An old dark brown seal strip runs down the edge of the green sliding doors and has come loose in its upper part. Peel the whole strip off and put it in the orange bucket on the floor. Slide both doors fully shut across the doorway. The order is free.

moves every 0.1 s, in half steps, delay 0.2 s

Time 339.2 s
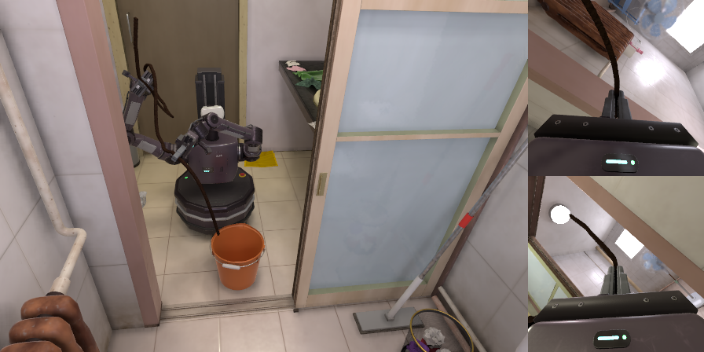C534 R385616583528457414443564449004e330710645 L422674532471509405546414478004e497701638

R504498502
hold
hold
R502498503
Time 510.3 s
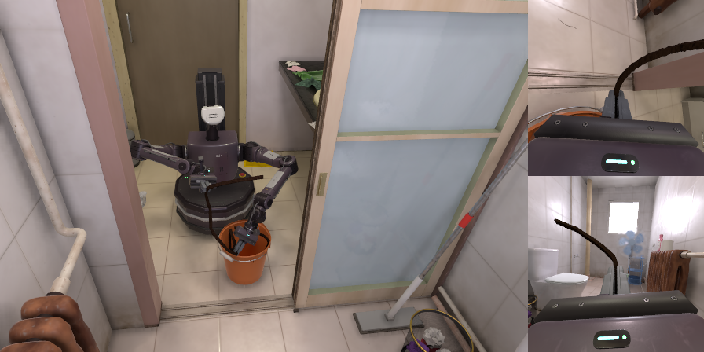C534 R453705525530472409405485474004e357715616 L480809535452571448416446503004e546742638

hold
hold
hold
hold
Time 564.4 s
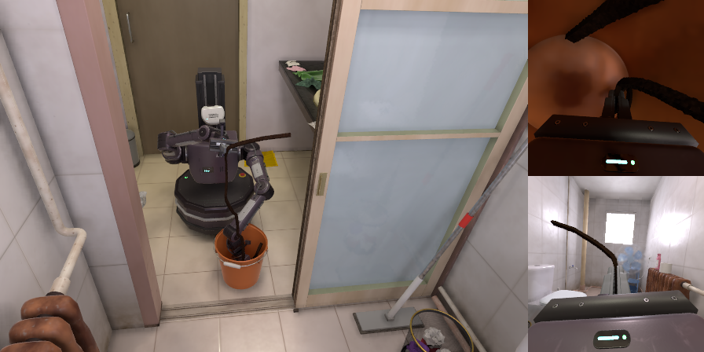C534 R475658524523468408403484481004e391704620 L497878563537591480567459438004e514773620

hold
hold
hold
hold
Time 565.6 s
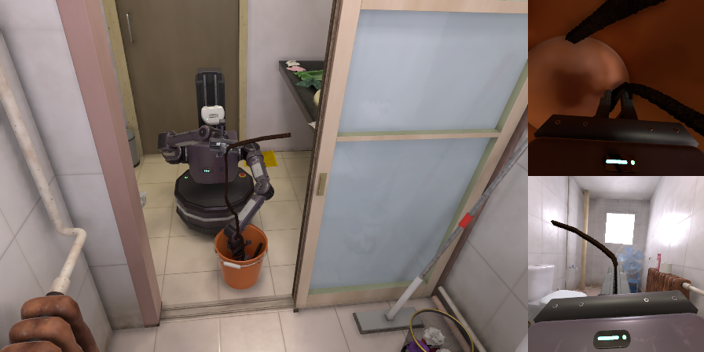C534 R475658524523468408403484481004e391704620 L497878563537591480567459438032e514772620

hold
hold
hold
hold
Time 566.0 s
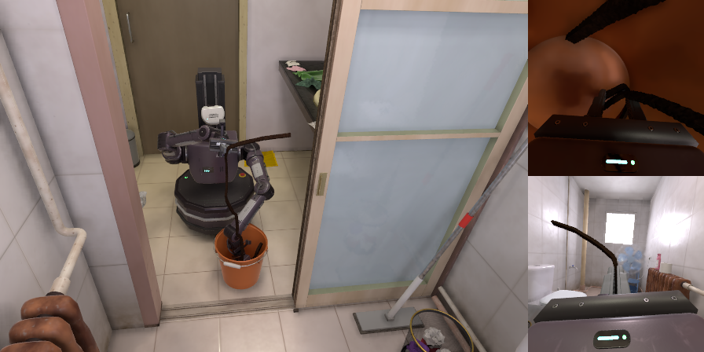C534 R475658524523468408403484481004e391704620 L497878563537591480567459438036e514772620

hold
hold
hold
hold
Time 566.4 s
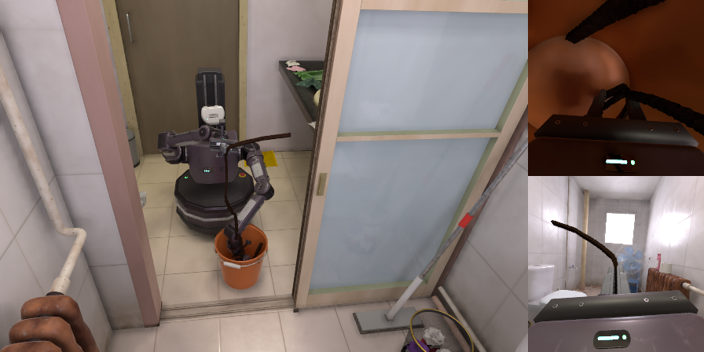C534 R475658524523468408403484481004e391704620 L497878563537591480567459438036e514772620

hold
hold
hold
hold
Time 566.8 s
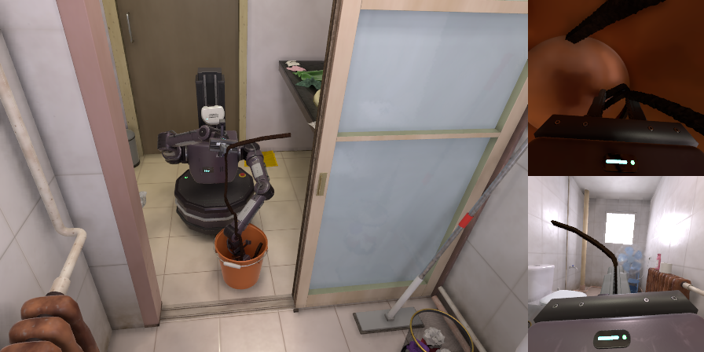C534 R475658524523468408403484481004e391704620 L497878563537591480567459438036e514772620

hold
hold
L500498500497500499516
hold
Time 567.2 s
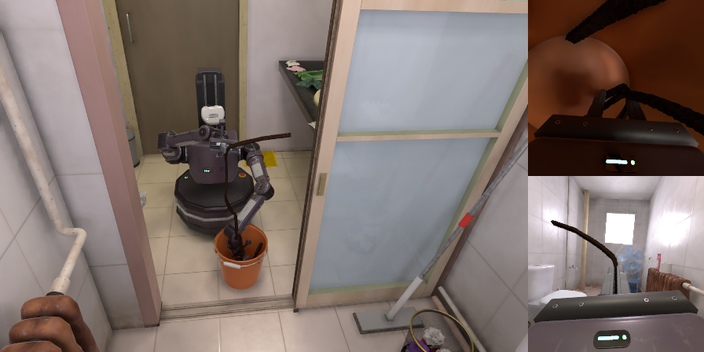C534 R475658524523468408403484481004e391704620 L497878563537591480567459438036e514772620

hold
hold
L500496500
L486468505
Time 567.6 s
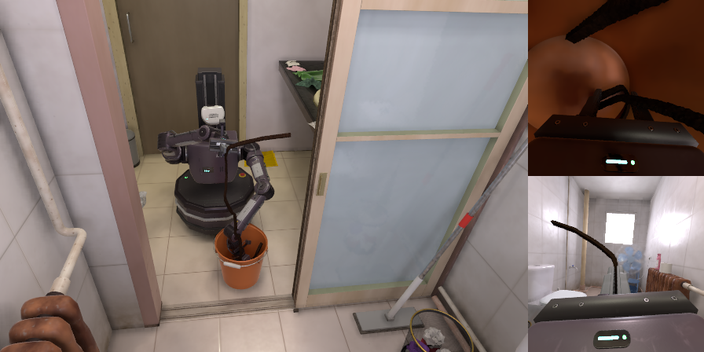C534 R475658524523468408403484481004e391704620 L497878563537591479567459438052e514772620

L469432511
L461412514e502456492
L462414516e492440488
L476444511e486454490
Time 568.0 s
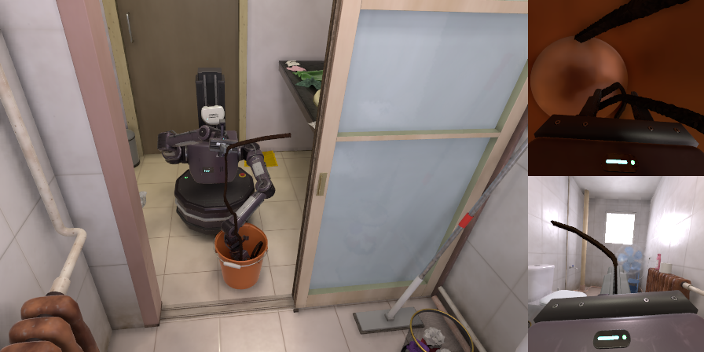C534 R475658524523468408403484481004e391704620 L491866565537591479567459439052e515766619

L492478506
hold
hold
hold
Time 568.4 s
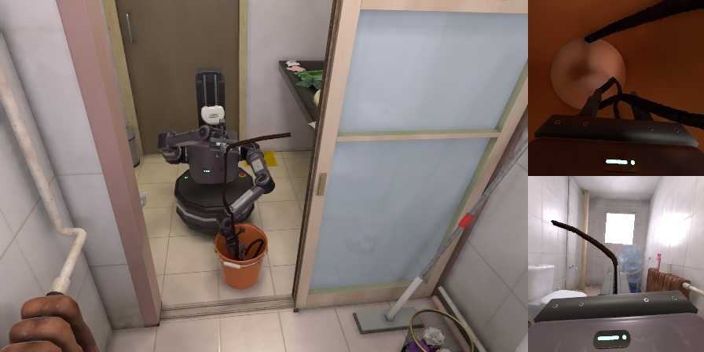C534 R475658524523468408403484481004e391704620 L488859567537591479567459439052e514760618

hold
hold
hold
hold
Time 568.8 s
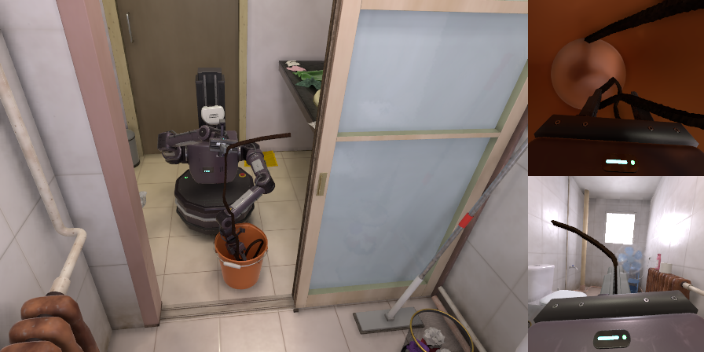C534 R475658524523468408403484481004e391704620 L488859567537591479567459439052e514760618

hold
hold
hold
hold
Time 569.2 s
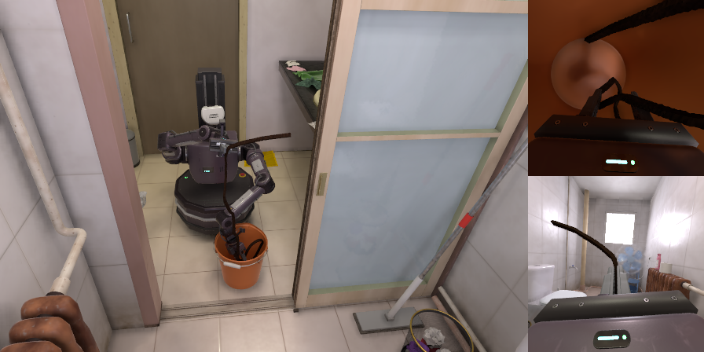C534 R475658524523468408403484481004e391704620 L488859567537591479567459438052e514760618

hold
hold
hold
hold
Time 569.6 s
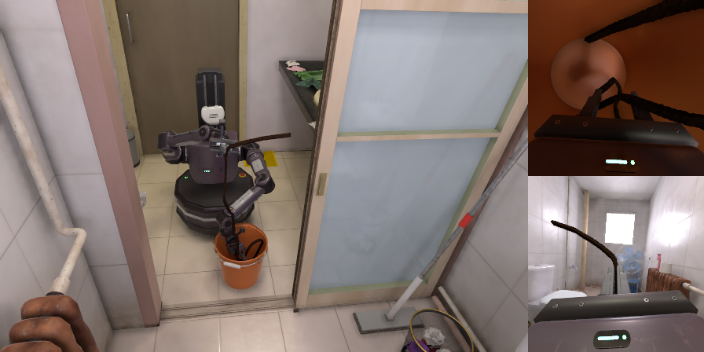C534 R475658524523468408403484481004e391704620 L488859567537591479567459438052e514760618

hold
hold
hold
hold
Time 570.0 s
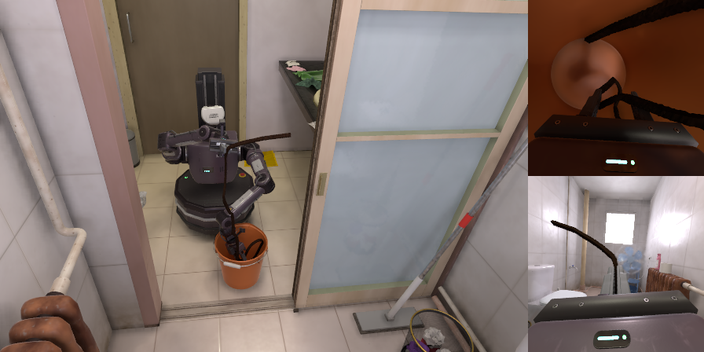C534 R475658524523468408403484481004e391704620 L488859567537591479567459438052e514760618

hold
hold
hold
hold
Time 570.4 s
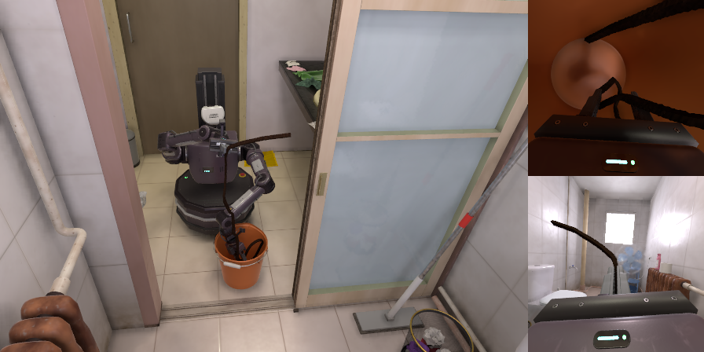C534 R475658524523468408403484481004e391704620 L488859567537591479567459438052e514760618

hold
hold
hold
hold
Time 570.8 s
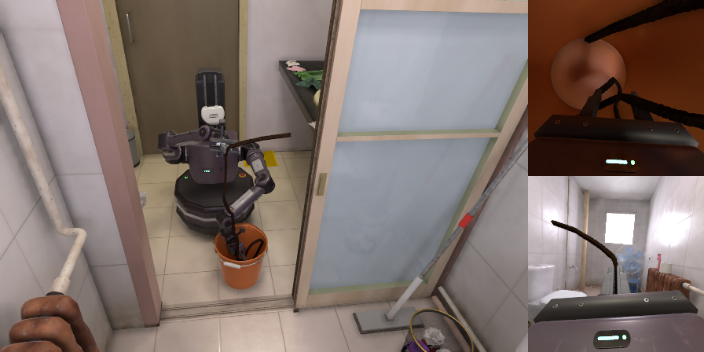C534 R475658524523468408403484481004e391704620 L488859567537591479567459439052e514760618

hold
L497490502506514498500e493484497
L493480504513528494500e484466494
L487468506513532491500e484466494
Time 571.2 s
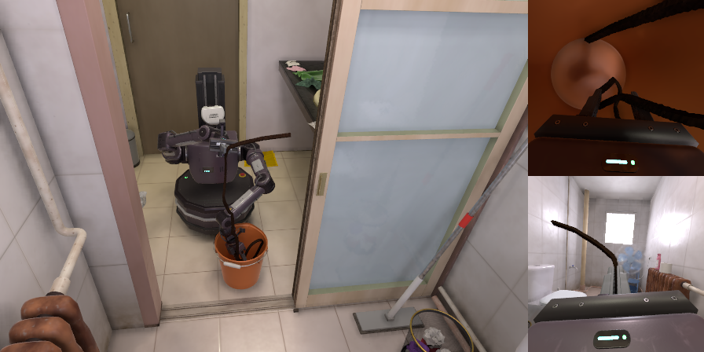C534 R475658524523468408403484481004e391704620 L488858567536591480564460435052e514758618

Re503504501 L484464508512530492500e492474498
L490474507508518497500e497484499
L498492504
hold
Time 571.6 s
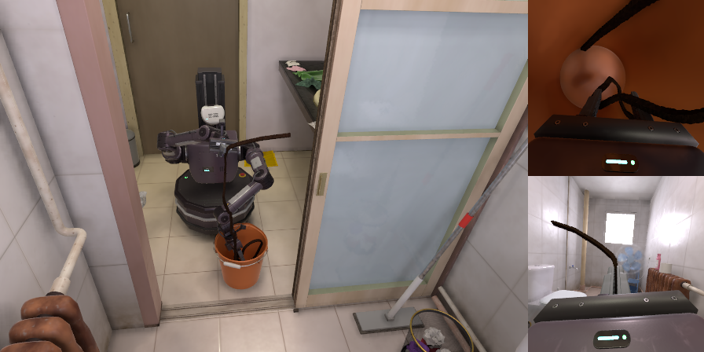C534 R475658524523468408403484481004e391704620 L485852568537591480548463420052e512752618

L500498500499500498500
hold
hold
hold
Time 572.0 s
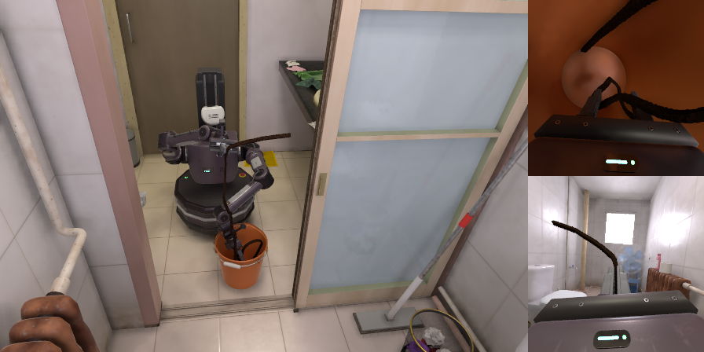C534 R475658524523468408403484481004e392704620 L485852568537591480547463420052e512752618

hold
hold
hold
hold
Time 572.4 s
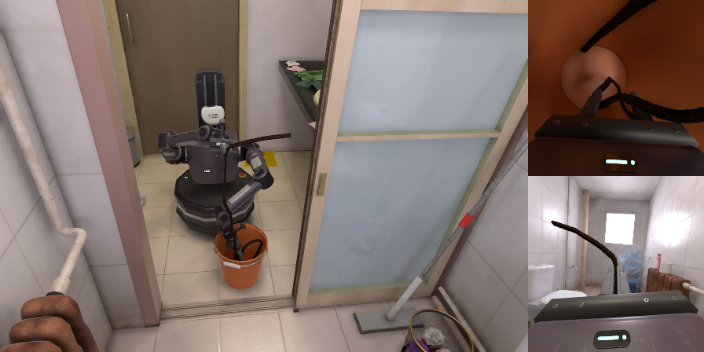C534 R475658524523468408403484481004e392704620 L486852568537591480547463420052e512752618

hold
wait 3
L507514500502490511500
L513530498503478519500
L517536500505474521500
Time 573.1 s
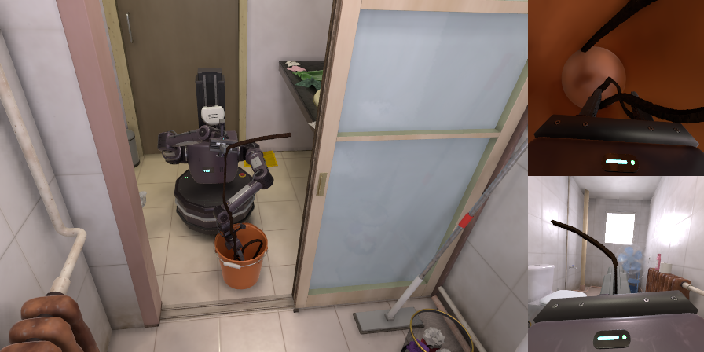C534 R475658524523468408403484481004e392704620 L485852568536591480548464420052e513753618

L514534500505476521500
L514534500506476523500
L513534501506474523500
L504534502505478521500
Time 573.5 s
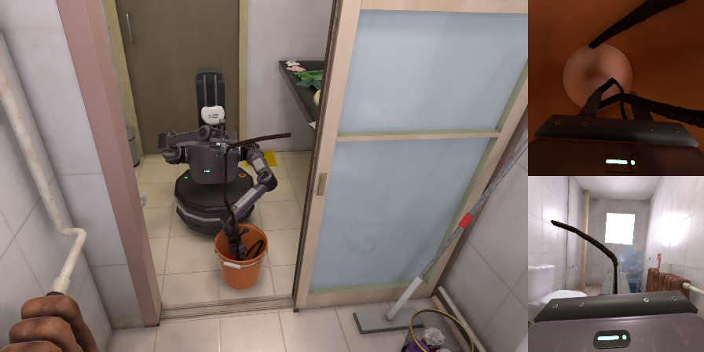C534 R475658524523468408403484481004e392704620 L489860568524597490567476430052e520758620

L495534503507482522500
L491534504508484523500
L489534505507484522500
L489534505509484520500
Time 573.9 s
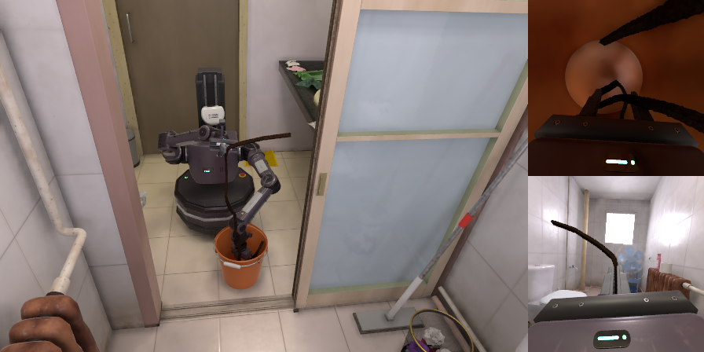C534 R475658524523468408403484481004e392704620 L489868568508600498581492441052e523765622

L489530505509484520500
L493518504505490514500
hold
hold
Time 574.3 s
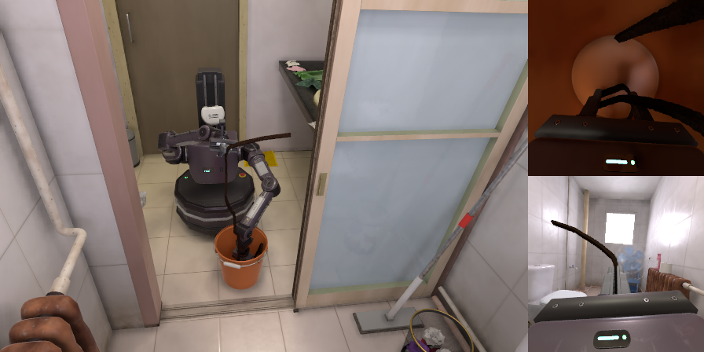C534 R475658524523468408403484481004e392704620 L487876570493600505587508451052e523770623

L500498500
hold
hold
hold
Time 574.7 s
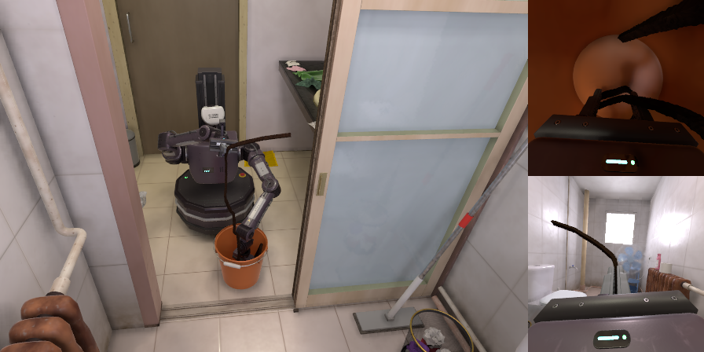C534 R475658524523468408403484481004e392704620 L487876570492600505587509451052e524771623

hold
hold
hold
hold
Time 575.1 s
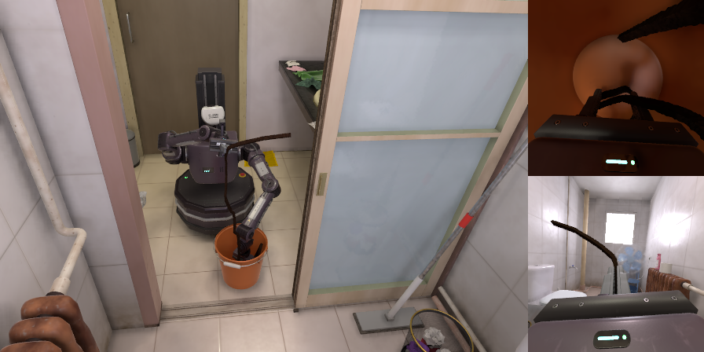C534 R475658524523468408403484481004e392704620 L487876570492600505587509451052e523770623

hold
hold
hold
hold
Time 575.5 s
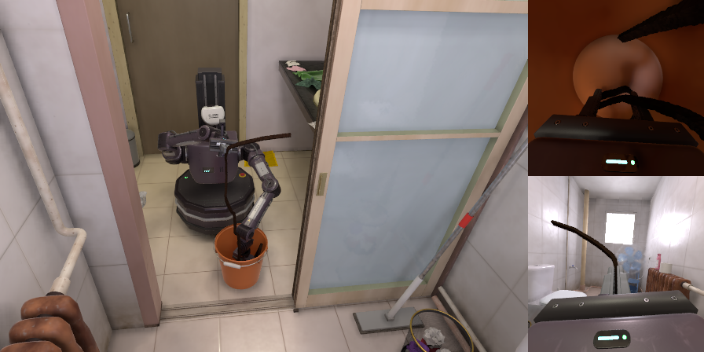C534 R475658524523468408403484481004e392704620 L487876570492600505587509451052e523770623

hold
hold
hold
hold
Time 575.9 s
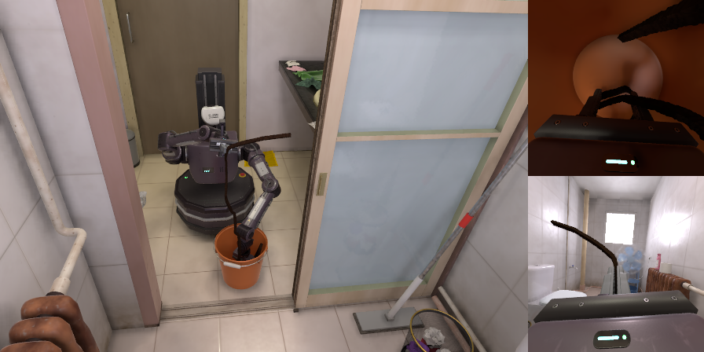C534 R475658524523468408403484481004e392704620 L487876570492600505587509451052e523770623

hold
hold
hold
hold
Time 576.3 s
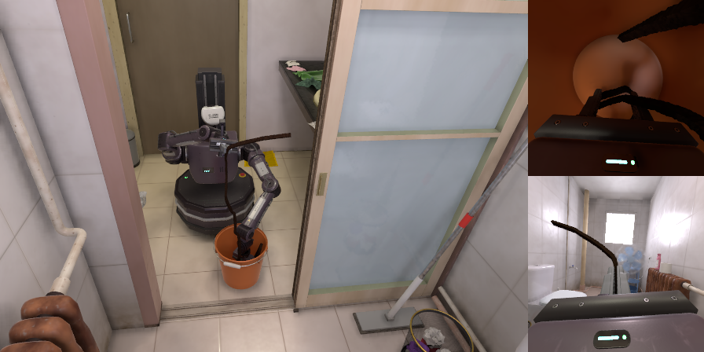C534 R475658524523468408403484481004e392704620 L487876570492600505587509451052e523770623

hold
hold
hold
L500504500
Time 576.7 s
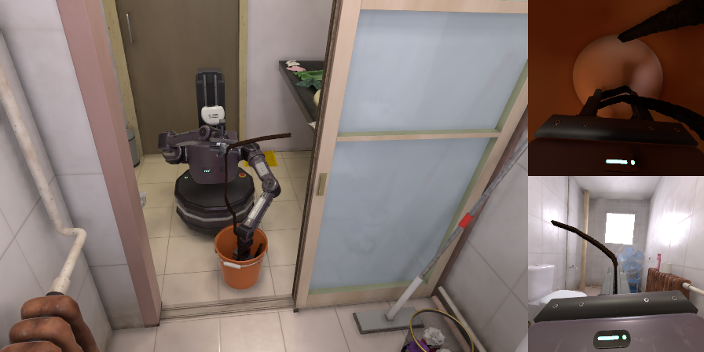C534 R475658524523468408403484481004e392704620 L487876570492600505587509451052e523770623

L500508500
L500510500
L500508500
L498506501
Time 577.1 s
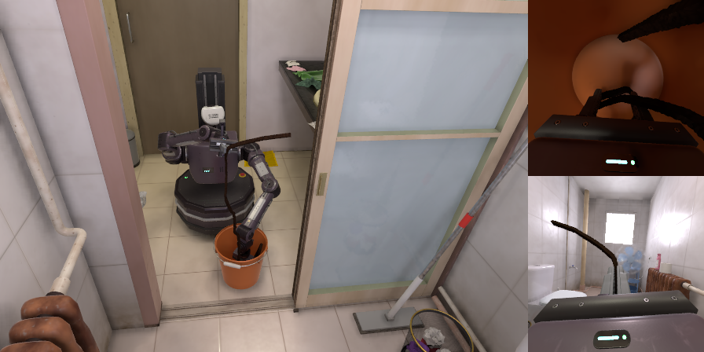C534 R475658524523468408403484481004e392704620 L487877570492600505587509451052e523771623

hold
hold
hold
hold
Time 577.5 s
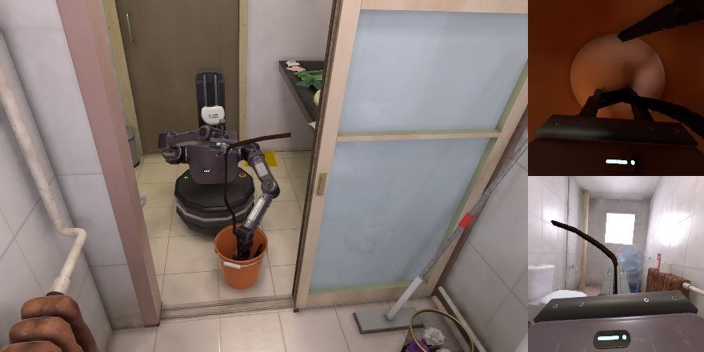C534 R475658524523468408403484481004e392704620 L487878570492600505587509451052e522772623

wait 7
L501504502
L501508502
L500510500
L500508500
L498504501
hold
